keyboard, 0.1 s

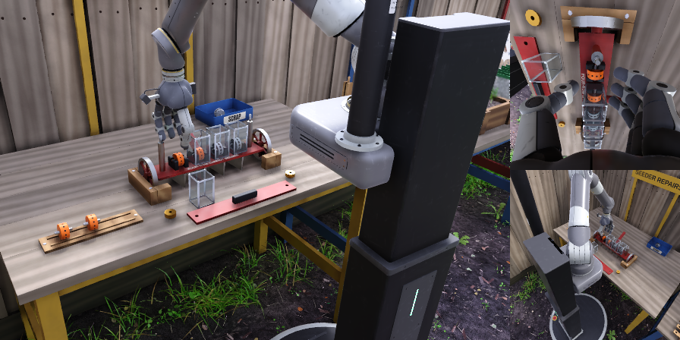R -202 563 1238, 3 100 3, -58 -1 81, 58, tips 0 -41 176, 30 40 178, 0 40 178, -30 40 178. Base. Camera 719, 2 47 88, 100 -4 0

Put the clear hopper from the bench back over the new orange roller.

> d7 r7 s10
